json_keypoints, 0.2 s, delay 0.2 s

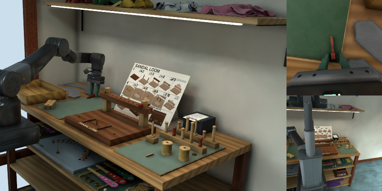R 746 277 27, -14 -3 -99, -20 98 0, 34. Base. Camera -520 -1515 626, 66 70 -26, 73 -68 5
{"arm": {"points": [762.4, 279.9, 145.5, 751.5, 250.4, 26.7, 740.5, 303.0, 26.8]}, "base": [0.0, 0.0, 0.000]}

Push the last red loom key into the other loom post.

{"arm": {"points": [762.6, 279.8, 143.8, 748.2, 266.8, 25.0, 744.1, 286.4, 25.0]}, "base": [-0.2, 0.1, 0.000]}
